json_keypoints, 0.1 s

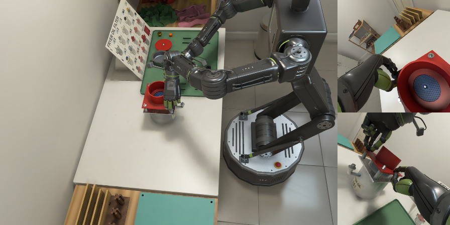R 570 66 875, 41 41 -81, 58 57 58, 0, tips 33 78 94, 29 110 121, 6 40 64, -10 38 58, -22 38 55. L 537 237 925, 0 0 -100, -1 -100 0, 24, tips 16 -29 123, 24 -67 125, 6 -69 125, -10 -40 65, -22 -39 58. Base. Camera 331 1073 2087, 15 -56 -82, -99 -12 -9
{"right": {"points": [521.0, 16.4, 972.3, 564.5, 60.1, 868.8, 576.2, 71.4, 880.5], "thumb": [33.1, 77.9, 94.1], "index": [28.8, 110.0, 121.4], "middle": [5.5, 40.4, 64.3], "ring": [-10.0, 37.5, 58.5], "little": [-22.3, 37.9, 54.6]}, "left": {"points": [536.9, 236.7, 1044.7, 536.7, 215.3, 924.7, 537.0, 259.1, 924.8], "thumb": [15.9, -29.3, 123.3], "index": [23.7, -67.4, 125.1], "middle": [6.2, -68.7, 124.8], "ring": [-10.0, -39.8, 64.8], "little": [-21.5, -38.8, 58.4]}, "base": [0.0, 0.0, 0.000]}

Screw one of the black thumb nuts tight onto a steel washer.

{"right": {"points": [521.7, 16.4, 968.4, 564.3, 58.5, 863.9, 576.1, 70.0, 875.3], "thumb": [33.7, 77.7, 94.2], "index": [28.0, 100.5, 124.1], "middle": [5.5, 39.7, 64.5], "ring": [-10.0, 37.5, 59.1], "little": [-22.1, 37.9, 54.5]}, "left": {"points": [536.7, 235.9, 1043.4, 535.1, 224.5, 923.3, 537.9, 248.2, 923.4], "thumb": [17.9, -55.3, 113.3], "index": [21.7, -53.4, 121.1], "middle": [5.2, -55.7, 119.8], "ring": [-10.0, -39.8, 61.8], "little": [-20.4, -39.4, 56.4]}, "base": [-0.1, -0.1, 0.000]}
